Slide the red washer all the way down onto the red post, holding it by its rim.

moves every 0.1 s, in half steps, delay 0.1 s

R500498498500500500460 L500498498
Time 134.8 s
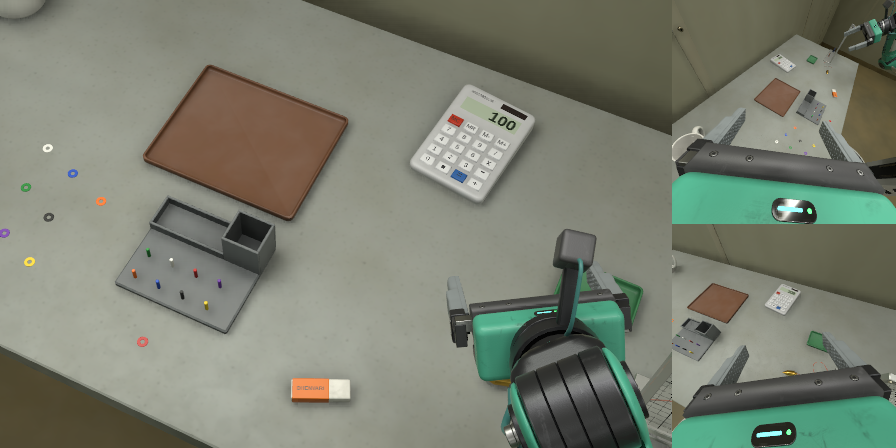C558 R547686354503562579599486507110e581708245 L403664431585553496498496400110e318700378

R484502500496500501460
R459510502490502502460
R432518506484504502460
R412524507479506503460
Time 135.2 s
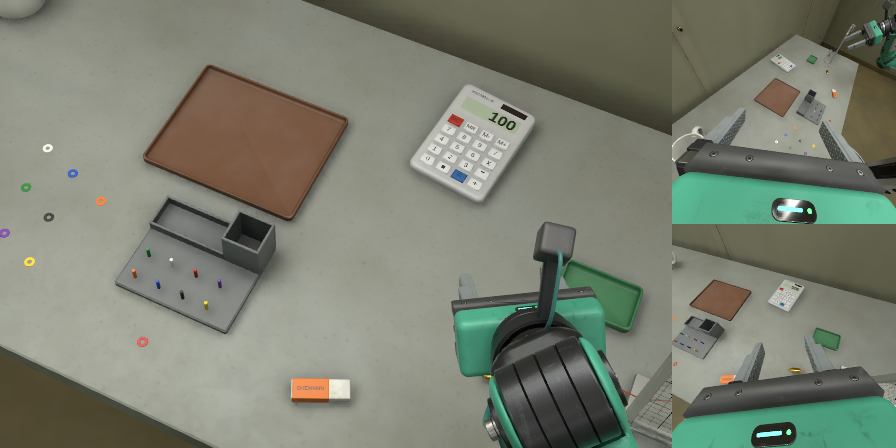C558 R542688354503566575599487507049e581708250 L403664431585553496498496400110e318700378

R400528507475506504500
R398528509475506504500e476486620
R398528509475504504500e482456604
R398530507475504504500e486434591
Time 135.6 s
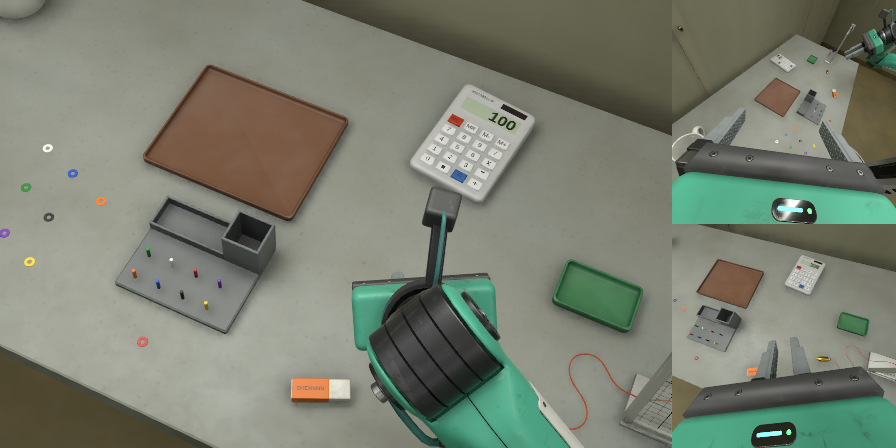C558 R521694357505577563599490504020e577708273 L403665431585553496498496400110e318699378

R398532505473506504500e484426589
R400532505473506506500e474426589
R400534505473506506500e469428586
R400536505475504506500e464426579
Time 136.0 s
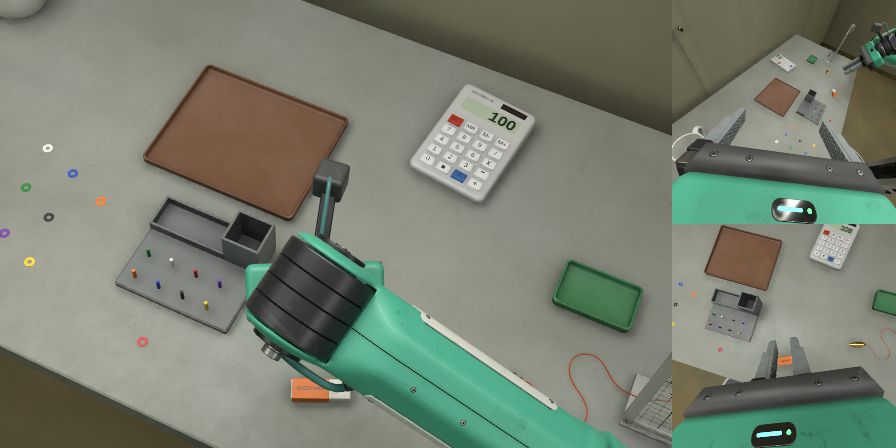C558 R500701358505588547600494501020e573693292 L403665431585553496498496400110e318700378

R402538505475504504500e458426577
R404540504475506504500e445452579
R406544504475506506500e433490579
R406550504475504506500e432496573
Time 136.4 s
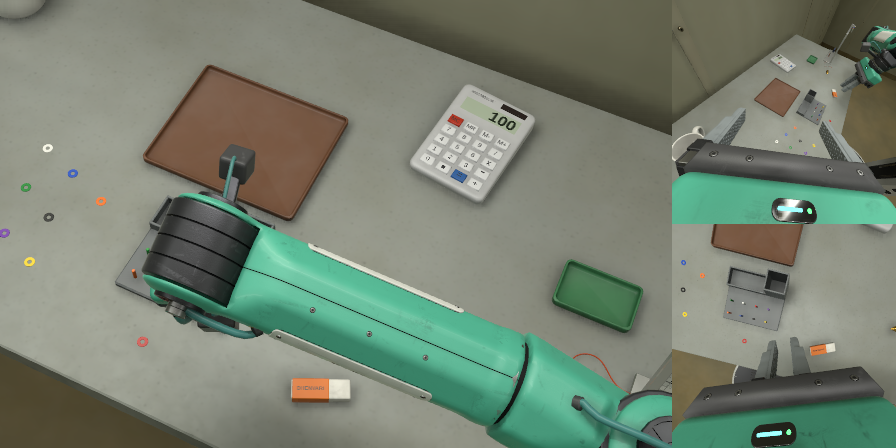C558 R480709360505595530600496498020e564679309 L403664431585553496498496400110e318699378

R412556505475504506500e436494563
R417560503475506504500
R429564501477506505500
R446564498479504505500
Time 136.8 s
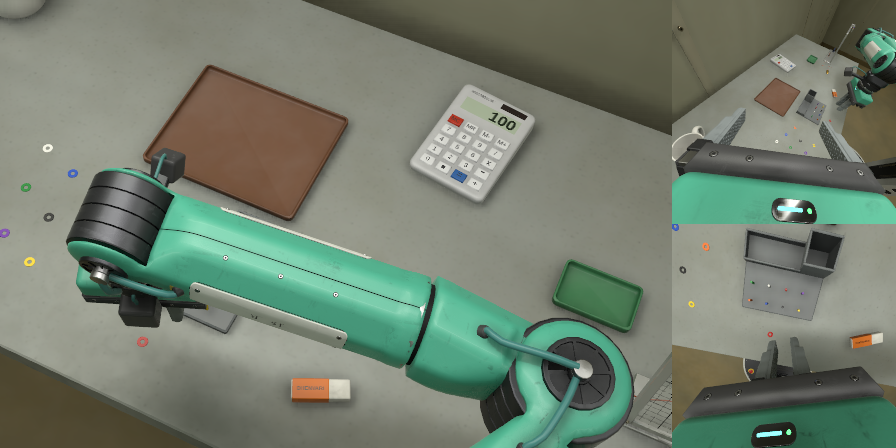C558 R462722361502599512600498494020e549679323 L403664431585553496498496400110e318700378

R468558497483504504500
R484546498490504502500
R494528497493502503500
R501510496
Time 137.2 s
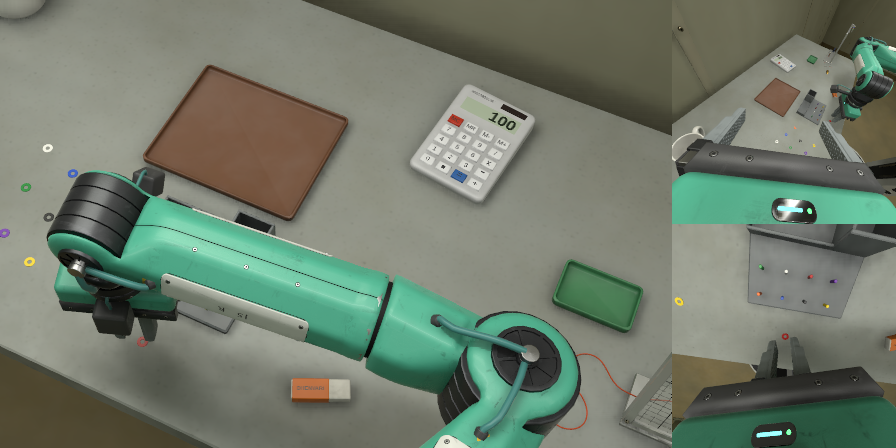C558 R455733361501600501600499491020e542687328 L403664431585553496498496400110e318700378

hold
R500498498
hold
R500502498
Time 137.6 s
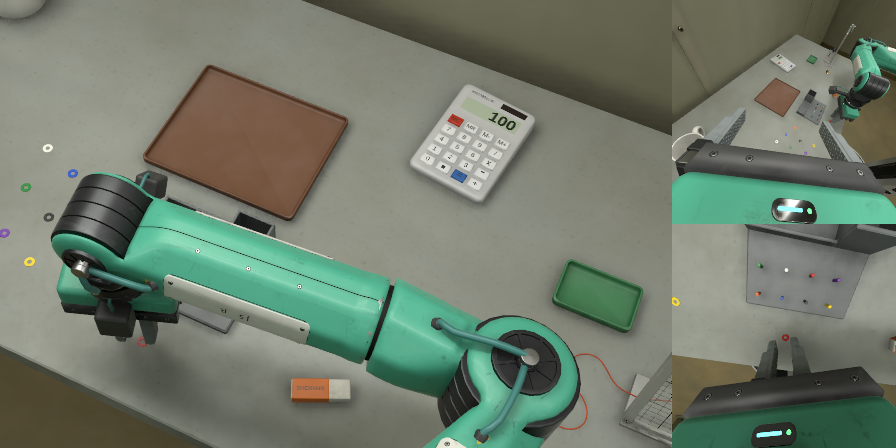C558 R455734361500600500600500491020e542688328 L403664431585553496498496400110e318700378

R504506499
R504512499
R504514499
R502516498
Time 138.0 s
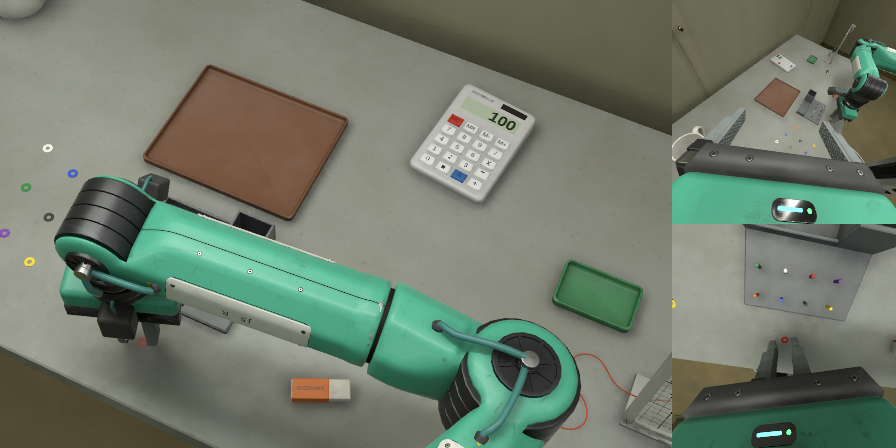C558 R456736361500600500600500491020e542689328 L403664431585553496498496400110e318700378

R502514498
R502512498
R500508498
hold
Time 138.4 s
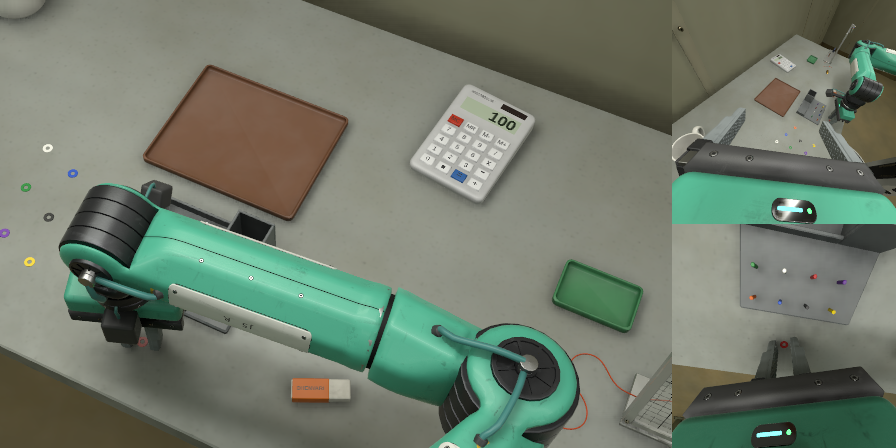C558 R456739362500600500600500491020e542691327 L403664431585553496498496400110e318700378

hold
R500502498500500500497
hold
R500502498502500500496
hold
